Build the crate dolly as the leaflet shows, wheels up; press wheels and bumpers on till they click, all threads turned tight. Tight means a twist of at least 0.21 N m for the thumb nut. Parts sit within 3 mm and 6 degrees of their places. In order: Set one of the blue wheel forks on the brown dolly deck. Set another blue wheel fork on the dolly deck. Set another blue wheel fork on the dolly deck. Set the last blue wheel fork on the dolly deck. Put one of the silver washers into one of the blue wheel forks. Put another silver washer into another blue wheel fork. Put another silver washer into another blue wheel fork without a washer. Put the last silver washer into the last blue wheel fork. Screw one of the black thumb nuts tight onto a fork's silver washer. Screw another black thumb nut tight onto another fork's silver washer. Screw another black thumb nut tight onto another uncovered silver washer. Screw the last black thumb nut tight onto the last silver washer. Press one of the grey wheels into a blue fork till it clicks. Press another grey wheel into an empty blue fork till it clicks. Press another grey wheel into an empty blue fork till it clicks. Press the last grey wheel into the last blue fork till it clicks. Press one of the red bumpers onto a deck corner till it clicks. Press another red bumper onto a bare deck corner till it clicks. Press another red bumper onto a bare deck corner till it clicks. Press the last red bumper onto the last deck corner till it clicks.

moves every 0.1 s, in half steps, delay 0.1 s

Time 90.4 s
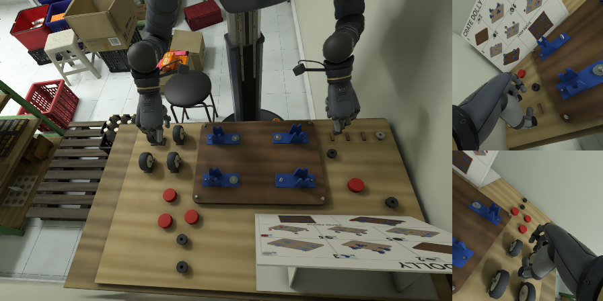C560 R441640347500600499495499400022t516521606i517573608m506543574r490540566l479539560e425626442 L571652354515599503489499599023t516479607i517427608m506456574r490459566l478461560e597631444

L568506499502464498500
L568506499502464496500
L566508499500464496500e506498500
L568510499500466496500
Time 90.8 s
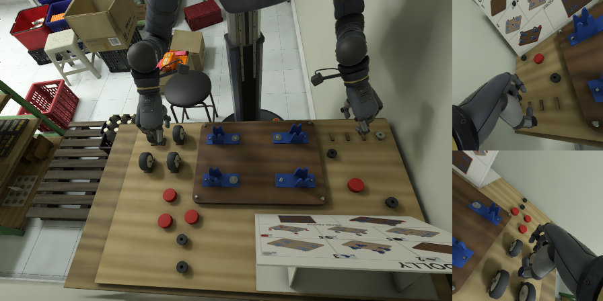C560 R441640347500600499495499400022t516521606i517573608m506543574r490540566l479539560e425626442 L588654354515599508459499591023t516479607i517427608m506456574r490459566l478461560e598631445

L570510497500466496500
L568512497500464498500
L568516499500464498500
L566522499500466496500
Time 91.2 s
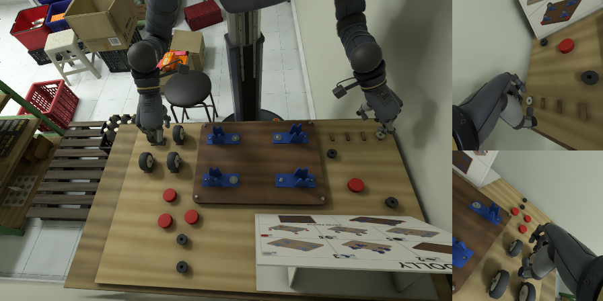C560 R441640347500600499495499400022t516521606i517573608m506543574r490540566l479539560e425626442 L601657354513598512438499579023t516479607i517427608m506456574r490459566l478461560e598631444

L558532499500470496500
L546536500500476498500
L526524499500486498500
hold
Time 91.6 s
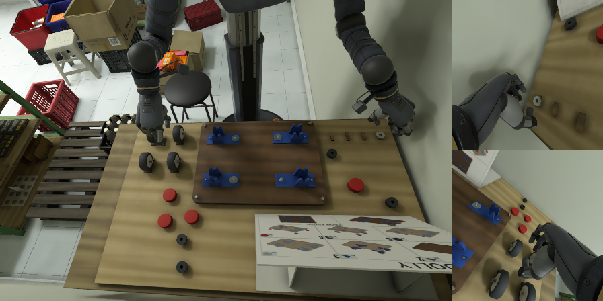C560 R441640347500600499495499400022t516521606i517573608m506543574r490540566l479539560e425626442 L611663354513598514425500566023t516479607i517427608m506456574r490459566l478461560e597631443

hold
hold
L498518502
L498536502502502500500
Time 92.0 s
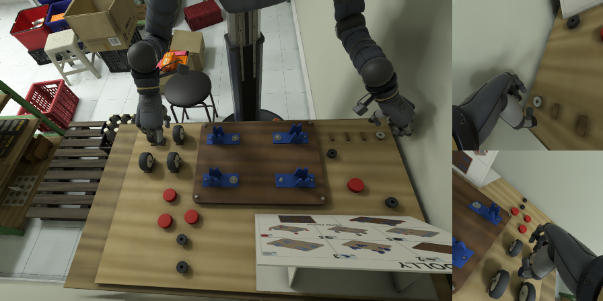C560 R441640347500600499495499400022t516521606i517573608m506543574r490540566l479539560e425626442 L611665354513598514425500566023t516479607i517427608m506456574r490459566l478461560e597631443

L498538500
L498532500
L498522500
L500512500
